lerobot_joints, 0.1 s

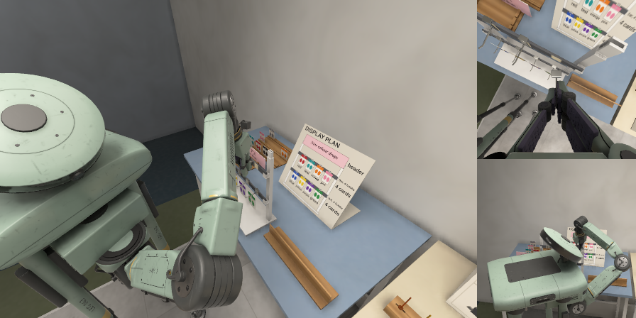R joints 4 121 -50 104 -59 103 31, 398 358 304, 8 27 -96, 100 -6 7, 1. Torso joints 600. Base. Camera 681 -103 747, -44 67 -60, 86 51 -7
{"j1.pos": 3.7, "j2.pos": 120.9, "j3.pos": -50.3, "j4.pos": 104.3, "j5.pos": -58.7, "j6.pos": 102.8, "j7.pos": 30.8, "grip.pos": 1, "t1.pos": 599.7, "forward.pos": 0.0, "left.pos": 0.0, "turn_left.pos": 0.0}

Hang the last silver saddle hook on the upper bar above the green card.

{"j1.pos": -1.1, "j2.pos": 121.9, "j3.pos": -50.5, "j4.pos": 103.2, "j5.pos": -63.0, "j6.pos": 103.9, "j7.pos": 50.1, "grip.pos": 0, "t1.pos": 599.7, "forward.pos": 0.0, "left.pos": 0.0, "turn_left.pos": 0.0}
